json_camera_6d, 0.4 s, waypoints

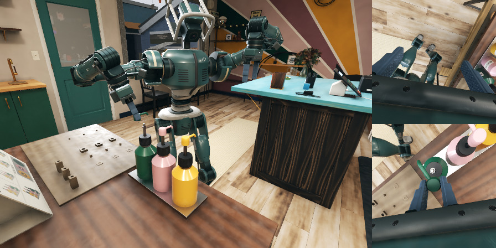R -183 -32 664, 30 82 50, 43 35 -83, 24. L 287 -207 809, -1 92 38, -61 30 -74, 110. Base. Camera 1307, 2 -92 -38
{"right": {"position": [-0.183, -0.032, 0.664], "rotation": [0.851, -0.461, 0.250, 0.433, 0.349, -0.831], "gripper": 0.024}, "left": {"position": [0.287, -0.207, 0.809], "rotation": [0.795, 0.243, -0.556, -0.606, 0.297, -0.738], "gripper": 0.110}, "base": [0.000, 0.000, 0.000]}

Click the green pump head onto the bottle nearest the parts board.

{"right": {"position": [-0.176, -0.032, 0.668], "rotation": [0.851, -0.461, 0.250, 0.433, 0.349, -0.831], "gripper": 0.001}, "left": {"position": [0.287, -0.207, 0.809], "rotation": [0.795, 0.243, -0.556, -0.606, 0.297, -0.738], "gripper": 0.110}, "base": [0.000, 0.000, 0.000]}
